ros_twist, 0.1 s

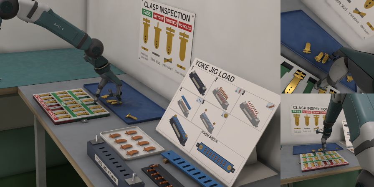R 248 -568 29, -6 20 -98, 29 -94 -21, 57, tips 15 -3 124, 15 96 125, 6 43 74. Base. Camera -1359 -509 672, 93 -11 -35, -10 -99 6

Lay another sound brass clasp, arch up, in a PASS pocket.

twist: {linear: {x: 0.051, y: -0.044, z: -0.004}, angular: {x: 0.02, y: 0.01, z: 0.13}}
gripper: {position: 0.057}
thumb: {thumb_x: 0.000, thumb_y: 0.000, thumb_z: 0.000}
index: {index_x: 0.000, index_y: 0.000, index_z: 0.000}
middle: {middle_x: 0.000, middle_y: 0.000, middle_z: 0.000}
cmd_vel: {linear: {x: 0.000, y: 0.000}, angular: {z: 0.00}}
